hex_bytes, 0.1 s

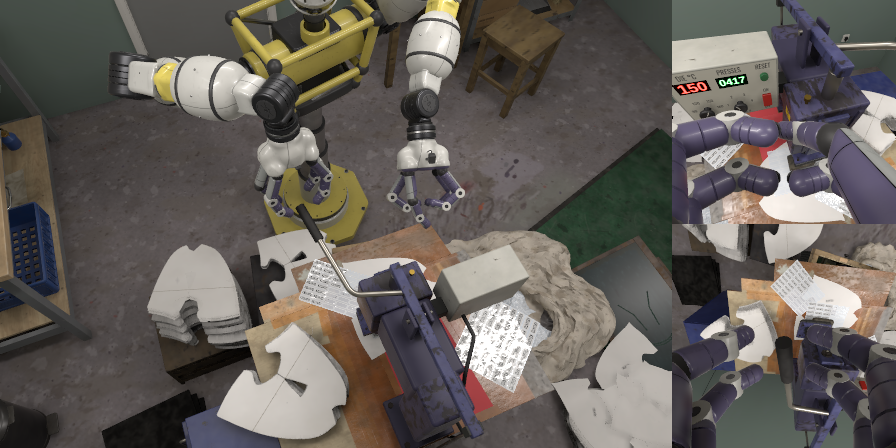R -104 1203 748, 10 98 -18, 88 0 47, 68, tips 29 -51 233, 29 43 233, -29 43 233, -29 -43 233. L 267 1316 737, 7 56 -83, -100 -1 -9, 0, tips 0 0 235, 29 -18 173, -29 -18 173, -29 18 173. Camera 2559, 0 88 48, 100 0 0

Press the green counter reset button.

808800801800800800BBD8008537EA80078F7DA80078F7DA8008707DA7FC7D686F81B83D812FFF800800800800800800800800800800800800
